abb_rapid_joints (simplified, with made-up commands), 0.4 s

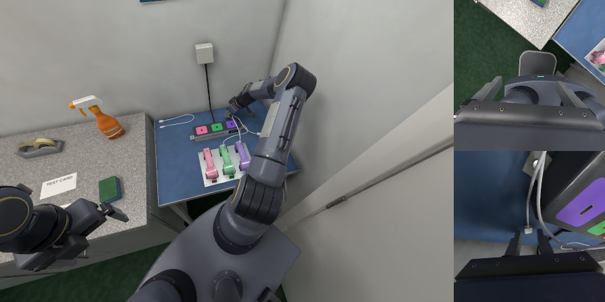R joints 61 49 21 74 4 33 115, 508 -548 24, 50 19 -85, -13 98 14, 31. L joints -35 -6 4 121 -15 78 45, 252 123 309, 0 0 -100, 2 -100 0, 110. Torso joints 537. Base. Head -45 58. Camera 20 -51 737, 38 -38 -85, -71 -71 0
T_ROB_R: MoveAbsJ [61.0,49.2,20.7,74.4,4.5,33.3,115.3], v10, fine, tool0;
T_ROB_R: g_MoveTo 30.6;
T_ROB_L: MoveAbsJ [-35.2,-6.0,3.7,121.4,-15.5,78.0,44.9], v10, fine, tool0;
T_ROB_L: g_MoveTo 110.0;
Set_torso [537.3];
Set_base [0.0,0.0,0.0];
Set_head [-45.0,57.7];

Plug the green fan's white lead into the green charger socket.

T_ROB_R: MoveAbsJ [61.6,50.2,21.3,74.2,4.9,32.4,114.3], v20, fine, tool0;
T_ROB_R: g_MoveTo 0.0;
T_ROB_L: MoveAbsJ [-35.2,-6.0,3.7,121.4,-15.5,78.1,45.0], v10, fine, tool0;
Set_head [-44.9,57.7];
